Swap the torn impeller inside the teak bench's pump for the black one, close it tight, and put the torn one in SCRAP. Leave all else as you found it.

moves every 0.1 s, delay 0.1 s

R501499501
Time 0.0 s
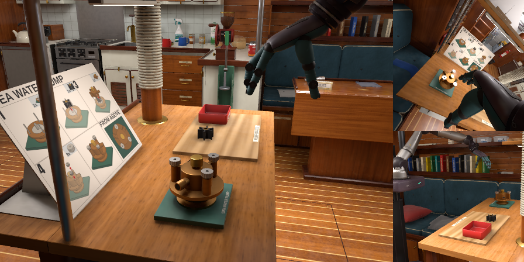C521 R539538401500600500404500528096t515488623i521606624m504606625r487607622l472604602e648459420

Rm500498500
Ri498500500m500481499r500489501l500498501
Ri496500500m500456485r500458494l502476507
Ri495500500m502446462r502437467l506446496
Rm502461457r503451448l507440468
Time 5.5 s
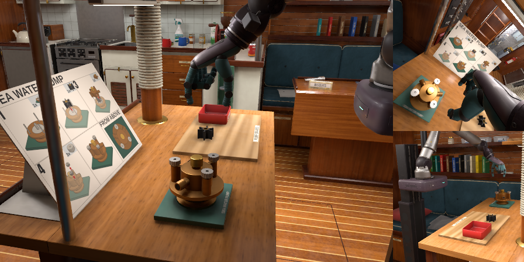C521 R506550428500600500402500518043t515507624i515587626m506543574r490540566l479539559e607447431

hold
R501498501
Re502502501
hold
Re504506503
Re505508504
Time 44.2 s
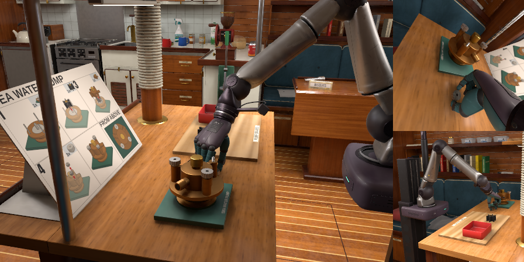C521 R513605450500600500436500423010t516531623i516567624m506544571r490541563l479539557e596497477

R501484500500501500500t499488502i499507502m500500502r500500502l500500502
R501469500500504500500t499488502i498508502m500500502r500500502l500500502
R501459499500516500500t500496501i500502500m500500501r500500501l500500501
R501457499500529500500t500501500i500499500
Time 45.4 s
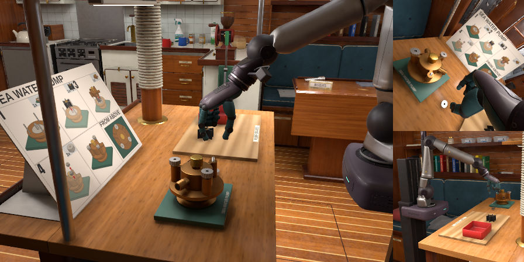C521 R512576444500600500400500497021t515522624i515572626m506543574r490540566l478539560e620489459

R496481472500538500500
R495486466500542500500t500501500
R495492462500544501500
R495496460501545501500
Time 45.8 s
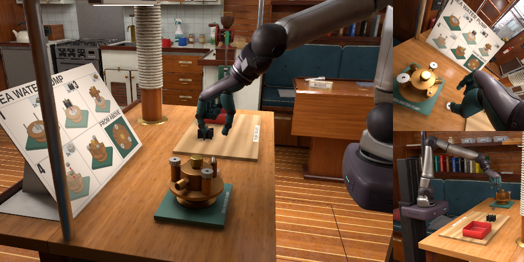C521 R510570434501600499409501541021t515522624i515572626m506543574r490540566l478539560e615490451

R496499460501545500500e466521449
R496500459500544500500
R496501459500544500500
R496501459500544500500i500499500
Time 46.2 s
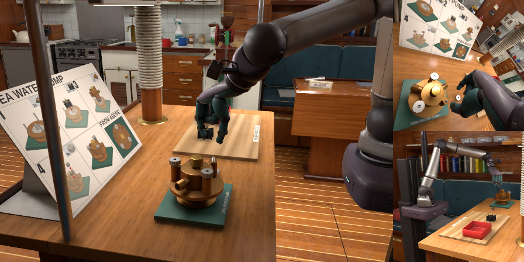C521 R508569420499600500442500582020t515522624i515572626m506543574r490540566l478539560e603498434

R496503460500543499500
R497506465499539499500
R498510474499530499500
R499511484499521499500
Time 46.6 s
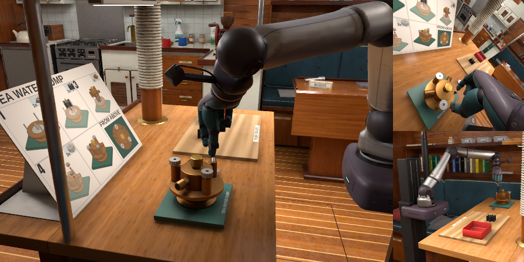C521 R506570407499600500488500599020t515522624i515571626m506543574r490540566l478539560e589513420

R500508492
hold
hold
R501499501500500500500
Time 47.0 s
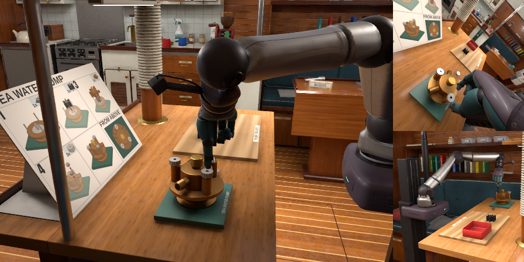C521 R505573404500600500502500600020t515522624i515571626m506543574r490540566l478539560e586517418

hold
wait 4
R502508501
R502517501
R502522501
